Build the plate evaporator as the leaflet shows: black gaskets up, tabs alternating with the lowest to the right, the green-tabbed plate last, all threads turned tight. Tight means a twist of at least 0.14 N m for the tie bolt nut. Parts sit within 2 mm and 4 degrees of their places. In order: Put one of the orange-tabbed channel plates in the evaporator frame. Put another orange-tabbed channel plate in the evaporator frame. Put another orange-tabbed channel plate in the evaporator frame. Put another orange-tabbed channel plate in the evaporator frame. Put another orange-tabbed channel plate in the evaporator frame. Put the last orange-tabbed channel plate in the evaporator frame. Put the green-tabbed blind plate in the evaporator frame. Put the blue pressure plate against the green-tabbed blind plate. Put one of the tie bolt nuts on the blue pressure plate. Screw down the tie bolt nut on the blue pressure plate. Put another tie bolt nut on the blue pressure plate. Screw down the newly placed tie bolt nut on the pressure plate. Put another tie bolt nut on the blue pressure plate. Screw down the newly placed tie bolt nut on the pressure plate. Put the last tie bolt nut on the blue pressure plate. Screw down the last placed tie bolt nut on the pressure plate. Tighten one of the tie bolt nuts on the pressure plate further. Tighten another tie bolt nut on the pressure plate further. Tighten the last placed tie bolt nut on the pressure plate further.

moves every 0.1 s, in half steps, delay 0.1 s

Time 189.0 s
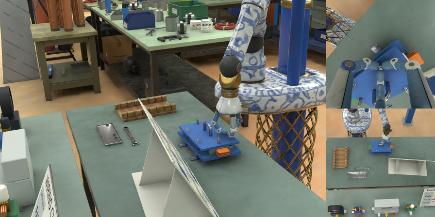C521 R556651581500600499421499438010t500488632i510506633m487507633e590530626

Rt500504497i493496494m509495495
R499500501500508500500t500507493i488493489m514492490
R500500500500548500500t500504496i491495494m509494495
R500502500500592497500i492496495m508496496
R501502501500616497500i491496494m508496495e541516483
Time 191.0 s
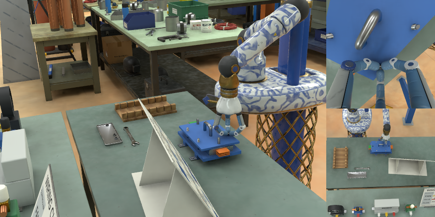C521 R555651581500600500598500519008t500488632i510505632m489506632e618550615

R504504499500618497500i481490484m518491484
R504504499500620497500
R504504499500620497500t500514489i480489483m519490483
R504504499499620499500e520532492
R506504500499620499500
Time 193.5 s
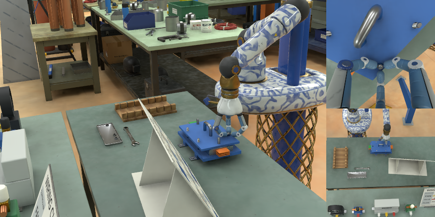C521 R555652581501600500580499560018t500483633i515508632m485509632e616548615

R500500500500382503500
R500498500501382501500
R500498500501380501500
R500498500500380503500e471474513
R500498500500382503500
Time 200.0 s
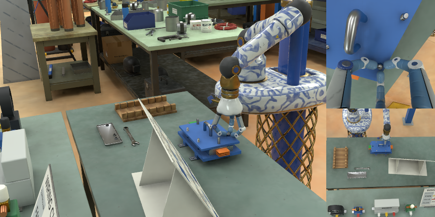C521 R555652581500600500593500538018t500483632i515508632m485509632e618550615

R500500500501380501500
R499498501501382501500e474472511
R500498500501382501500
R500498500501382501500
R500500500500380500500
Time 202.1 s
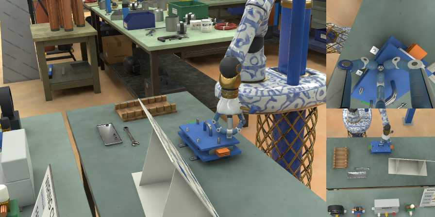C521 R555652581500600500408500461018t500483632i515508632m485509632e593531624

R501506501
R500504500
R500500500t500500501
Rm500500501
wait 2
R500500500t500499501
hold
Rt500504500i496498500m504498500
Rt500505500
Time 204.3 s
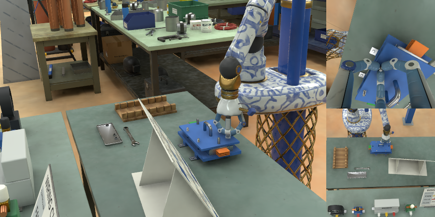C521 R555652581500600500401500489008t500489632i510506632m489507632e596533623

R501500501499604499500t500511492i485491487m517490486
R501500501499604499500t500513491i483490485m519489484
R501500501499604499500t500513490i482490484m519489483e539522485
R503500503500604497500
R504500502500604497500
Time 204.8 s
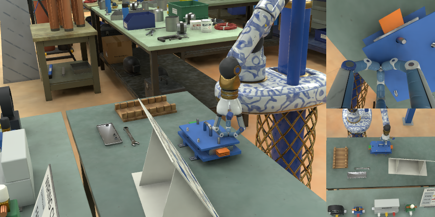C521 R555652581500600500434500575008t500489632i510506632m489507632e604537620

R504500502500602500500
R504500502500604500500
R504500502499604499500
R504500502500604497500e530528488
R506500500500604497500
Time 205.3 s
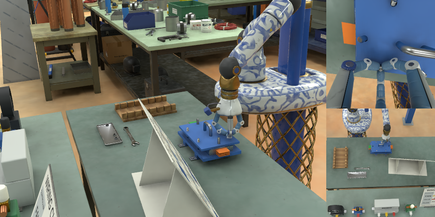C521 R555652581500600500523500597008t500489632i510506632m489506632e612544617

R506500500499602499500
R506500500499604499500
R506500500499604499500e529532489
R506500500500604497500
R506502500500602497500
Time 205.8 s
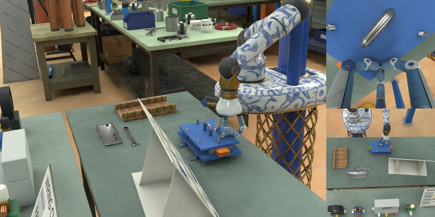C521 R555652581500600500593500537008t500489632i510505632m489506632e618551614

R506502500499604499500
R506502500499604499500
R506500500500604497500e519530493
R504502499500604497500
R506502500500604497500
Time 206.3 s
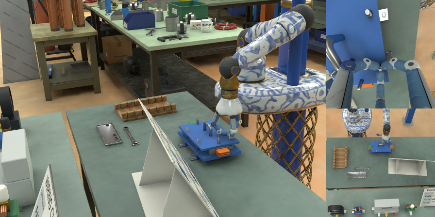C521 R555652581500600500589500455008t500488632i510505632m489506632e622556613

R506502500499600499500
R506502500499584499500e513520496
R506502500500564497500
R506502500500556497500
R506502500499552499500
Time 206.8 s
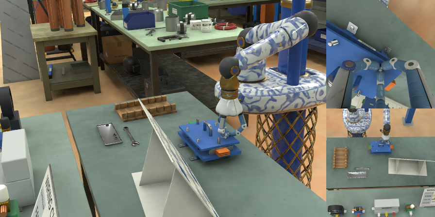C521 R555652581500600500528500404008t500488632i510505632m489506632e625562612

R506502500499532499500
hold
hold
R500500500500500500500
hold
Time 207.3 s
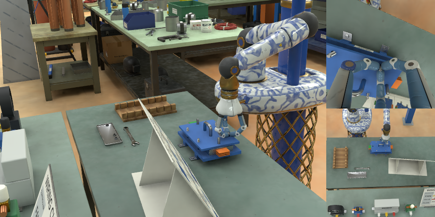C521 R555652581500600499514499401008t500488632i510505632m489506632e625562612

hold
hold
R500500500
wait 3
Rm517490485
Rt500507495i491495493m509495493
Rt500499500i499500500m501500500
Ri501500500m499500500
Rt500498500i502501500m498501500
Rt500498500i502501500m498501500
Rt500497500i503502500m497502500
Rt500497500
Rm499501500
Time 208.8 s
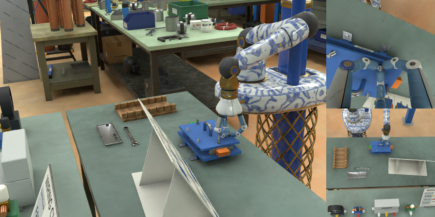C521 R555652581500600499514499401015t500485632i513506632m486507632e625562612

hold
hold
R501492501
R504480502
R504470502
R503466500i500501500
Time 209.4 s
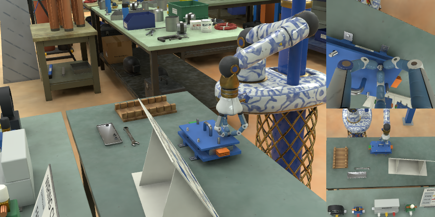C521 R555650581500600499514499401017t500483632i514507632m486508632e626560613

R500476500
R499488499
hold
hold
R500496503
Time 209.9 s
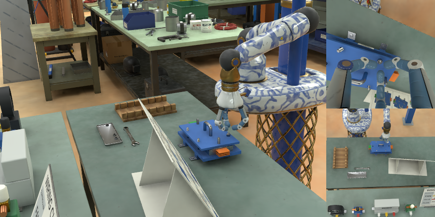C521 R555645581500600499514499401018t500483632i514508633m486508632e626558614

R497480503
R490462504500496500500
R466454513501484501500
R440458524501470501500
R417468532501460499500
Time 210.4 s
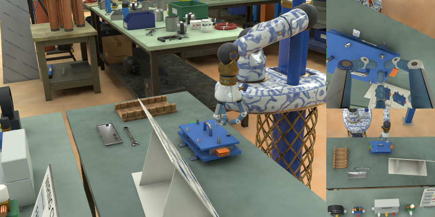C521 R551638583500600499522500402018t500483632i514508633m486508632e621553614

R404480536500454500500e423484485
R399494539501454501500
R399504539501454501500
R400510540501452501500
R400512540500452503500
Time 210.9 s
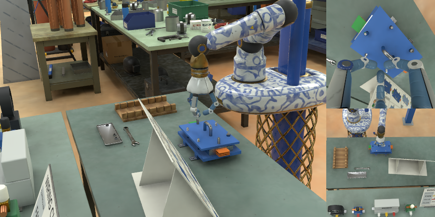C521 R526635592501600500559499420018t500483632i514508633m486508632e598550611

R402512539500454503500
R399514539500454503500
R400514540500452503500
R402514539500452503500
R402512539501454501500
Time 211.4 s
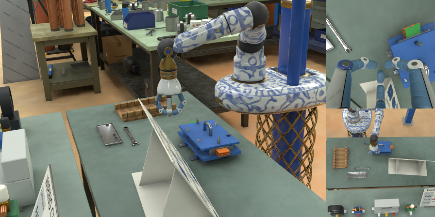C521 R499639602501600500588499452018t500483632i514508633m486508632e573553612

R402514539501454501500
R400514540500454503500
R402514539499454501500
R403518537499454501500
R406524537500452503500
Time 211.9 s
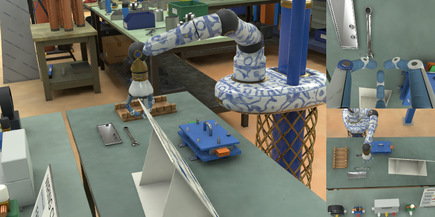C521 R473643612501600501600499493018t500483632i514508633m486508632e548560620

R407534536500452503500
R414542532499456501500
R429546527499462501500
R447544520499470501500
R470540509497482503500
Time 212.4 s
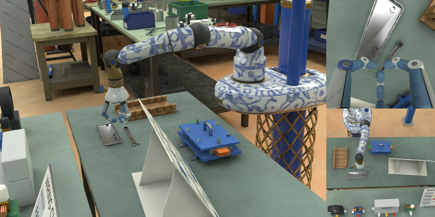C521 R451653621501600501595499532018t500483632i514508633m486508632e528575633

R486538503
R497524500499498501500
hold
hold
hold
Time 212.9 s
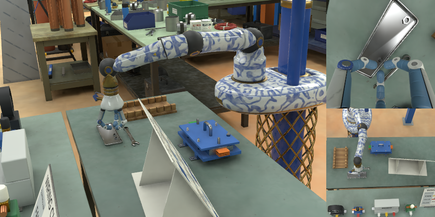C521 R448659622500600500593500537018t500483632i514508633m486508632e527578635

R499502499
R499506499
R500510500
R500512500
R500512500
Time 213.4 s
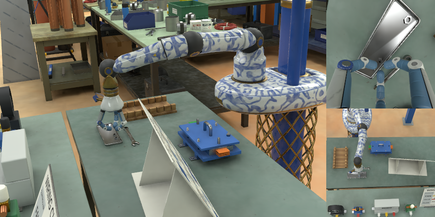C521 R448661622500600500593500537018t500483632i514508633m486508632e526580635

R497510500
R499510501
R500510500
R500508500
R500508500
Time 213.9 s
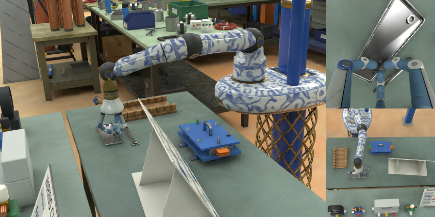C521 R448663621500600500593500537018t500483632i514508633m486508632e526582635

R500508500
R500506500
R500506500
R500506500
R500508500
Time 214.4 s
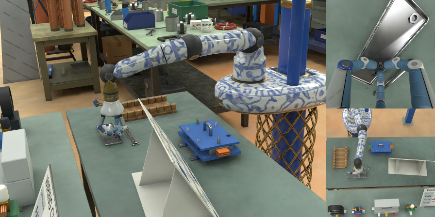C521 R448665621500600500593500537018t500483632i514508633m486508632e526583635

R500508500m499500500
R500498500
Rm498501502
hold
Rm500500501
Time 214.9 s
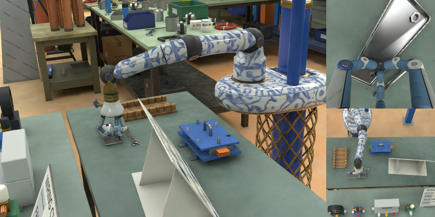C521 R448666621500600500593500537018t500483632i514508632m485508632e525583635

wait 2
Rt500503500i498499500m502499500
Rt500505500i496498500m504498500
Ri496498500m504498500
Rt500504500i496498500m504498500
Rt500504500i496498500m504498500
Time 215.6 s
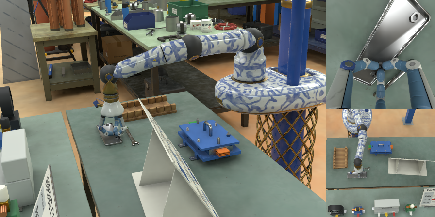C521 R448666621500600500593500537009t500488632i511506633m489506633e526583635

Rt500504500i496498500m504498500
Rt500500499i498499499m502499499
Rt500502497i496497496m504497496
R500504500i495497495m505497495
Rt500503497
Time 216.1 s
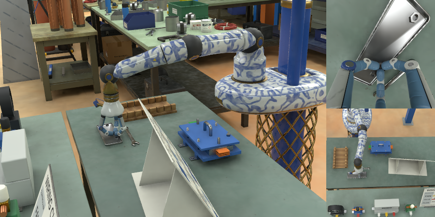C521 R448666621500600500593500537008t500488632i510505633m490506632e526583635

Rt500504497
Rt500504498
hold
R500500500
R500498500
R500496500
R501494501
R501490501
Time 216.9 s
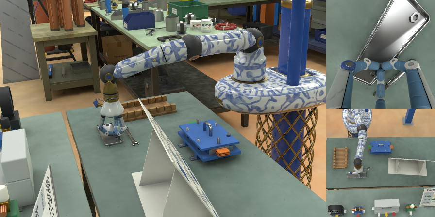C521 R448665621500600500593500537008t500488632i510505632m490506632e526583635

R500484500
R500478500501500501500
R504462499501496501500
R513450496500486500500
R531458489500462500500
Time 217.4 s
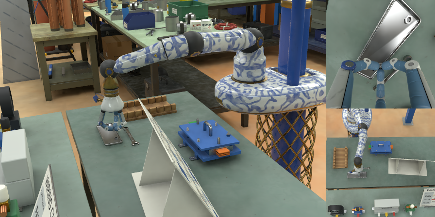C521 R449657621499600500591501541008t500488632i510505632m490506632e528577633

R550476483501436499500
R564482475503420500500
R571484473503414500500
R574484473503410500500
R573484472503410500500
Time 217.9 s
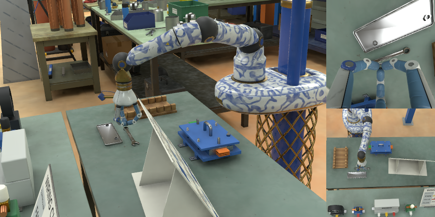C521 R466652615499600500543501590008t500488632i510505632m490506632e542561625

R570484475503410500500
R571484473501410499500
R571484473501410499500
R570484475503412500500
R571484473503410500500
